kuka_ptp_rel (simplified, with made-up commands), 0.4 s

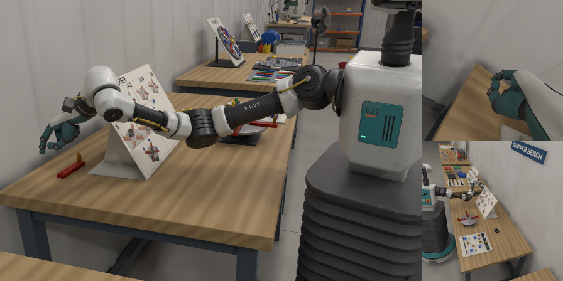R joints 42 58 82 16 -97 55, 465 -683 941, 3 -7 -100, 26 -96 7, 0, tips 33 78 95, 29 110 121, 5 40 64, -10 37 59, -22 37 54. Torso joints 221. Base. Camera 1005 116 1327, -78 -51 -36, -55 84 1

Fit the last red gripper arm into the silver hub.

PTP_REL {A1 -1.86, A2 -1.86, A3 -9.59, A4 -8.45, A5 -0.80, A6 14.30}
